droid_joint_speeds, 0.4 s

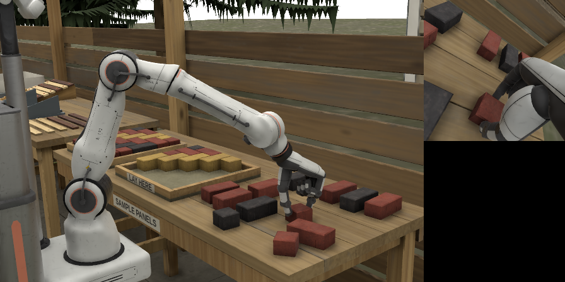R joints 36 12 107 25 37 -64, 589 -286 46, 0 0 -100, 99 -12 0, 31, tips 21 29 176, 20 102 178, 9 61 93, -14 58 83, -30 58 75. Torso joints 352. Base. Camera -466 -1337 630, 56 79 -25, 81 -59 -3

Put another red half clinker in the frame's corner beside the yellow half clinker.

[0.00, -0.13, -0.15, -0.29, 0.27, 0.19, 0.88, 0.000, 0.000, 0.000, 0.000, 0.000, 0.000, 0.000, 0.008, -0.009, -0.001, 0.006, -0.009, -0.003, 0.004, -0.006, 0.000, 0.000, 0.000, 0.000]
